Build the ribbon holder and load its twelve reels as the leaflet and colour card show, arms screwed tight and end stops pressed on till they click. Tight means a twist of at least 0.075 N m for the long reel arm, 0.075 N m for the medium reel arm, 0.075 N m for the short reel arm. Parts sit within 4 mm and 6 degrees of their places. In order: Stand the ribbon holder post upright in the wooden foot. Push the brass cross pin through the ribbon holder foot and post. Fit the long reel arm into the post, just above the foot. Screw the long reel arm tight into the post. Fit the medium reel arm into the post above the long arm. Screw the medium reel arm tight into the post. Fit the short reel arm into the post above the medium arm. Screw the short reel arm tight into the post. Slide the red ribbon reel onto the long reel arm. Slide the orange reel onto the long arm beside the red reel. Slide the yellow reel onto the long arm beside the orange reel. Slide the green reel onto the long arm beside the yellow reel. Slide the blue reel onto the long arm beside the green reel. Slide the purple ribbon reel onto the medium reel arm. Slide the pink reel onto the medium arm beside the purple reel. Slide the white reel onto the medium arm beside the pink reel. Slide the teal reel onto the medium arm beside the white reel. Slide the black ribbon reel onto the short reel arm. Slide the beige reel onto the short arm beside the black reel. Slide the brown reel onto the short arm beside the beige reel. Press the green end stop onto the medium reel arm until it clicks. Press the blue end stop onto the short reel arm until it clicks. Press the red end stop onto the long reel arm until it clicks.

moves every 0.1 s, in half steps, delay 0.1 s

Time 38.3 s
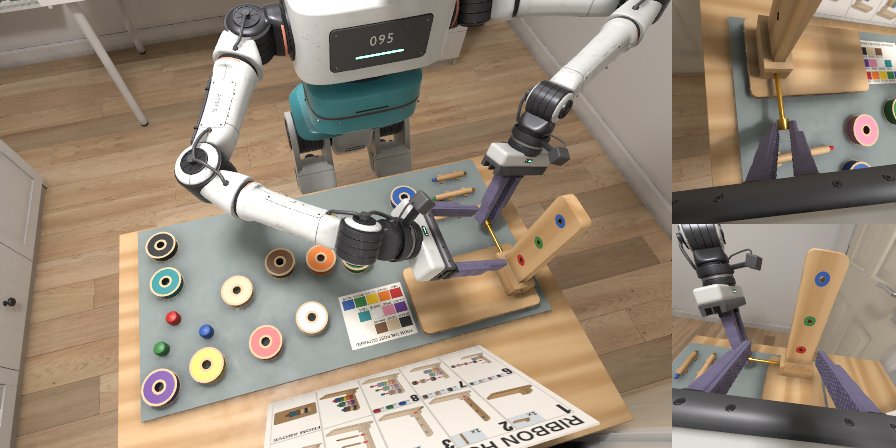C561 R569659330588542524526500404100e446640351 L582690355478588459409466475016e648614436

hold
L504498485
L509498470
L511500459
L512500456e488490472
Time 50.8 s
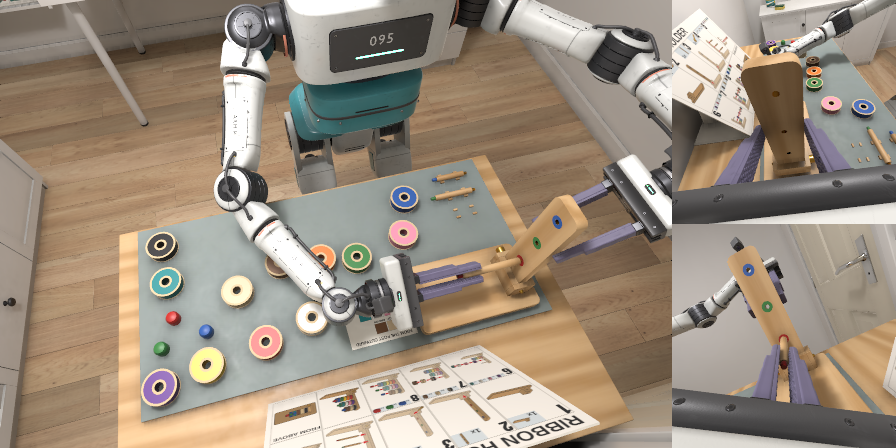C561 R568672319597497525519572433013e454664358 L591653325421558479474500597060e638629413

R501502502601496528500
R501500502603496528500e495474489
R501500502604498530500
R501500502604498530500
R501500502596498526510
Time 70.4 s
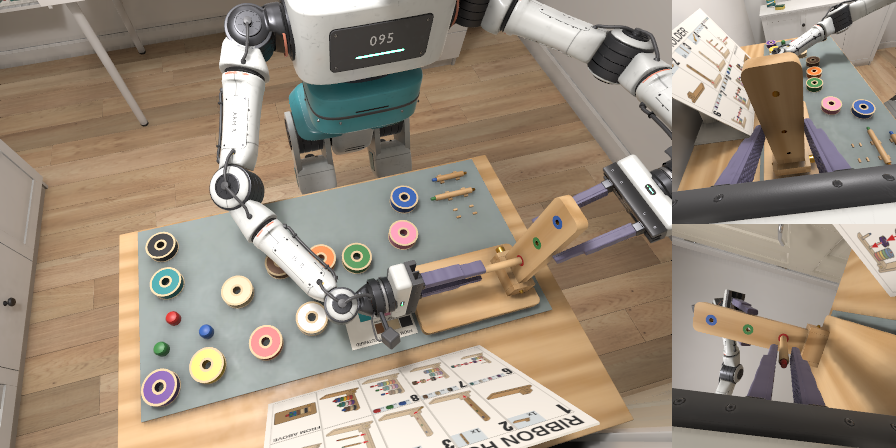C561 R569673319597499525509595470020e453661357 L591653325421558479474500597060e638629413

R500500500397502472500
R501500502397502472500
R500500500399502472500
R500500500399500472500
R500502500397502472500
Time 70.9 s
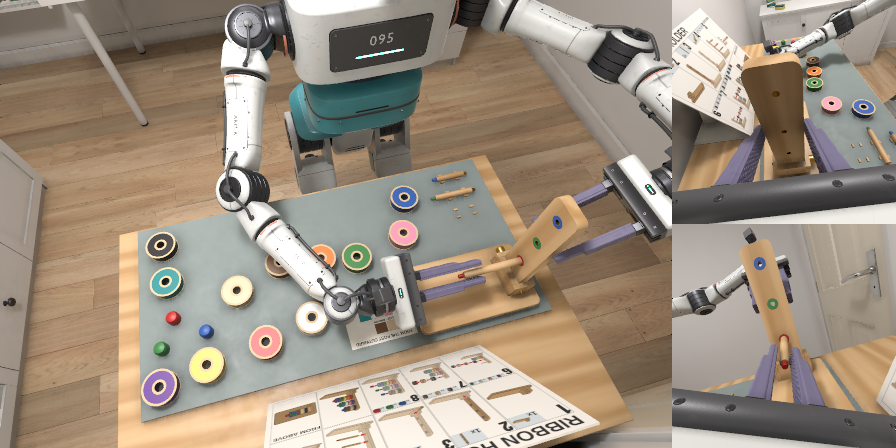C561 R569673319597498525525525406020e455666359 L591653325421558479474500597060e638629413

R500500500397502472500
R500500500397502472500
R500500500397502472500
R500500500397502472500e504508505
R500498500404502474480
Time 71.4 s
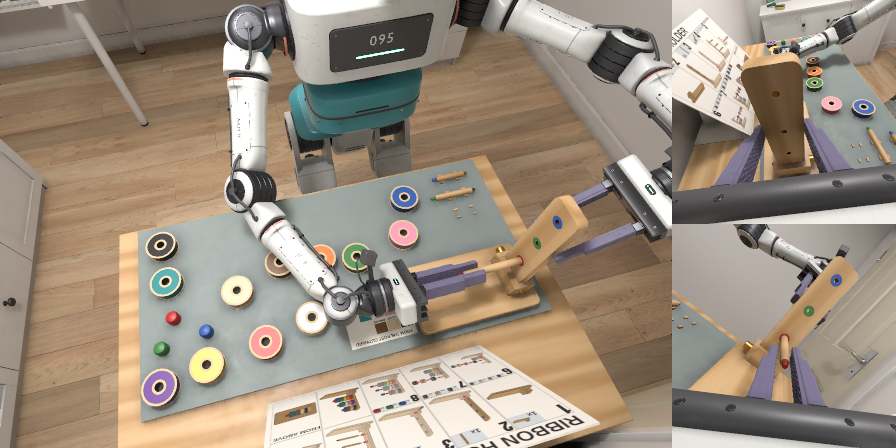C561 R569673319597498525517431430020e457670361 L591653325421558479474500597060e638629413

R500500500441502484500
R500500500479500496500
R500500500
hold
hold
hold
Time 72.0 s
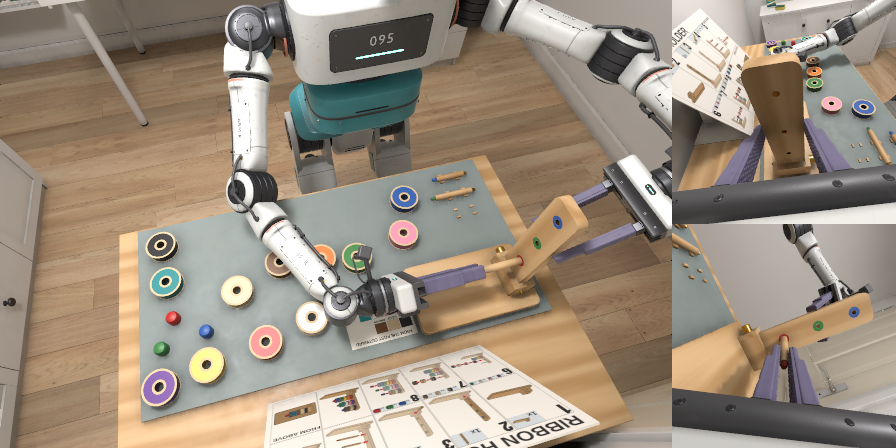C561 R569672319597498525511414451013e458671362 L591653325421558479474500597060e638629413

hold
R500500500544500512500
R500500500588498523500
R500500500605498527500
R500500500606498529500
R500500500606498529500
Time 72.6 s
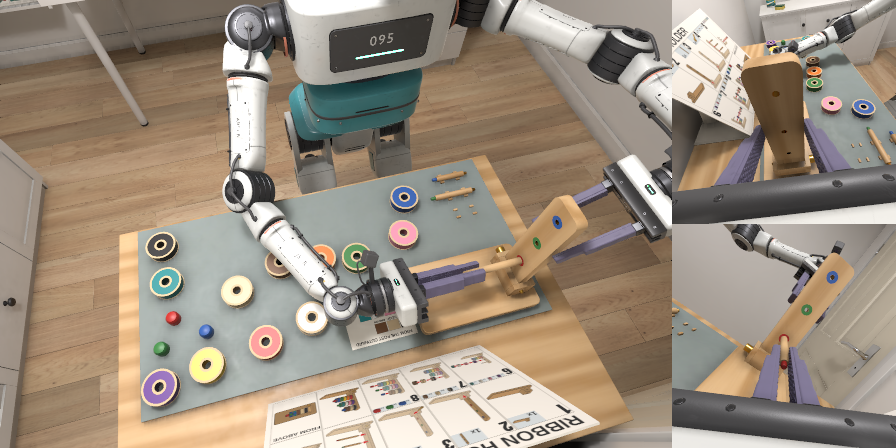C561 R569672319597498525524471407013e456668360 L591653325421558479474500597060e638629413

R500502500606498529500
R500502500606498529500
R500500500606498529500
R501500502606498529500e489480489
R501500502606500529500
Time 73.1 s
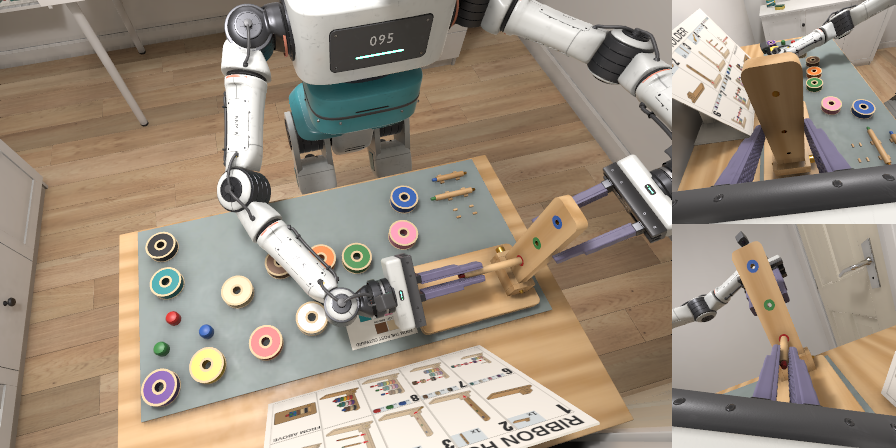C561 R569672319597498526520568429013e455664358 L591653325421558479474500597060e638629413

R501500502606500529500
R501500502606498529500
R500500500606498529500
R500500500601498528500
R500500500577498522500
